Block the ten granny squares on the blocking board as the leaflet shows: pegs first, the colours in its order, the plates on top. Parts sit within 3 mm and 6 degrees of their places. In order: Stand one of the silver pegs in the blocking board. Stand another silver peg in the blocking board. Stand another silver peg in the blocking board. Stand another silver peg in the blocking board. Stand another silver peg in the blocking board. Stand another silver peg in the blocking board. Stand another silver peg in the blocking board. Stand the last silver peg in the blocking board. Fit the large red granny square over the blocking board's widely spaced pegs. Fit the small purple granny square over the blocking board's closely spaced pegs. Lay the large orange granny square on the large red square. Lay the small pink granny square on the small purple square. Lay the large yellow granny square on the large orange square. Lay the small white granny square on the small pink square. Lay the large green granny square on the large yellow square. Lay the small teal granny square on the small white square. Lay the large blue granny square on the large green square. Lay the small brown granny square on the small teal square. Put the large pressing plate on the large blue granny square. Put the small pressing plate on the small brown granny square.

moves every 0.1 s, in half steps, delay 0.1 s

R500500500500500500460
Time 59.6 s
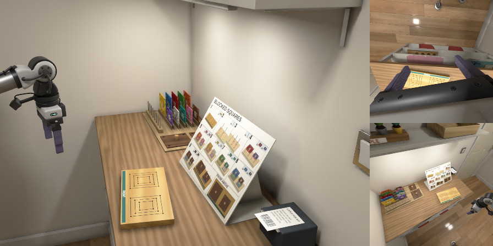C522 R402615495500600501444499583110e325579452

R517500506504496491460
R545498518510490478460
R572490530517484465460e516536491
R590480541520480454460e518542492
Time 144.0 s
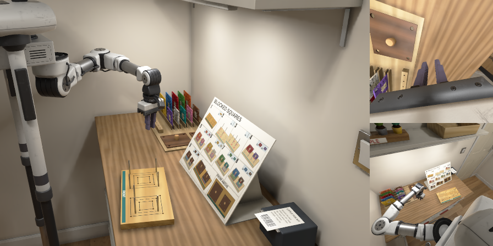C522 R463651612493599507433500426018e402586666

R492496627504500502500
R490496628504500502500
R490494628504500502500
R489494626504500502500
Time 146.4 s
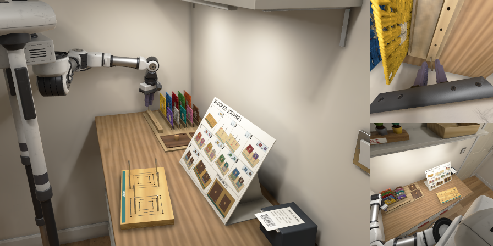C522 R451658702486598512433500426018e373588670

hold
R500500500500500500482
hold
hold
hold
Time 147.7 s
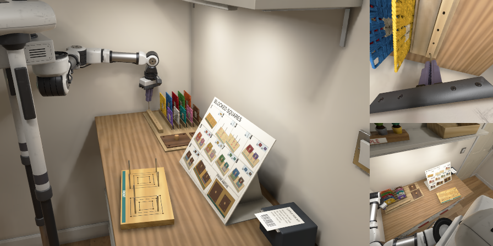C522 R452650700486598512433500426003e373584670

R535490399
R534496379e523502500
R533498373
R528500371
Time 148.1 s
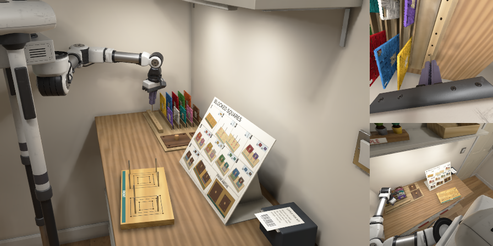C522 R459648677487598513433501426003e376582670

R525502370
R521502368
R518502367
R515500369
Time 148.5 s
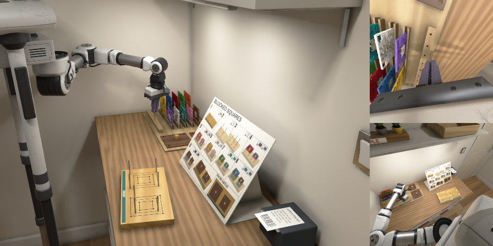C522 R464648649487598513433501426003e385582669

R512500369e566506487
R510502368e575510482
R507502367e583508476
R505500368e585508472
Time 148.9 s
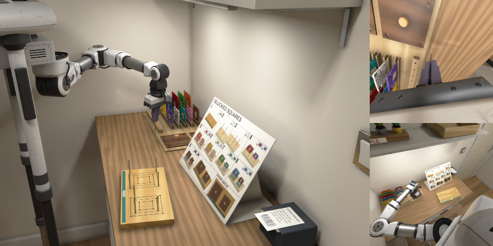C522 R467648620487598513433501426003e400583666

R503500369
R503500369
R502500367
R502498367
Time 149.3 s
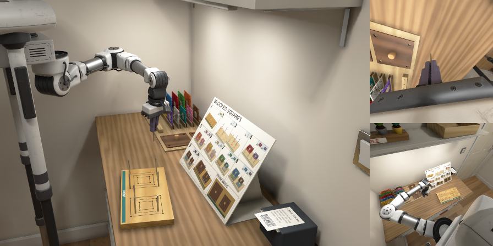C522 R467648592487598512433501426003e420584658

R502498367
R502498367
R503498369
R506496370e580508399
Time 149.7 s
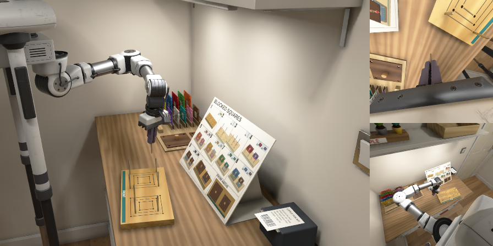C522 R468648563487598512433500426003e441584642

R508496369e574510388
R511498367e565506384
R514498368e555502379
R518500370e544506380
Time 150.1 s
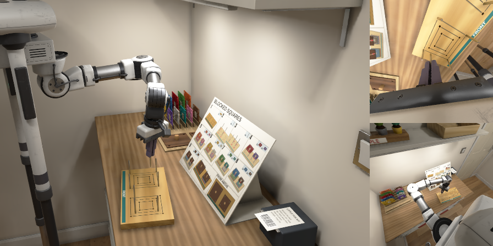C522 R470647534487598512433500426003e457585618

R523502371
R527508378
R527514395
R524522426
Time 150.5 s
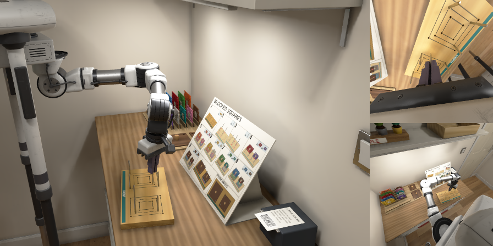C522 R475648507486598513433500426003e465586591

R517526458
R511518482
hold
hold
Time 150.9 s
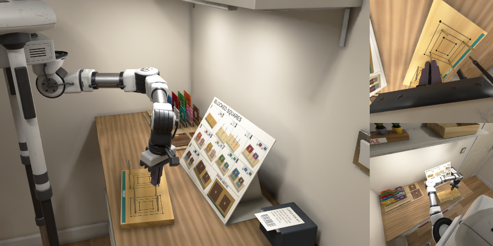C522 R478653499487598512433500426003e466589579

hold
R500500500
hold
R500504500
R501508502
R501512502
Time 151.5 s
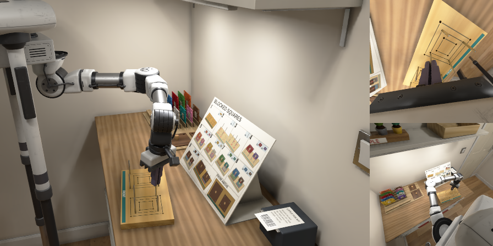C522 R478653499487598512433500426003e466589579

R501512502
R500512500
R500512500
R500512500
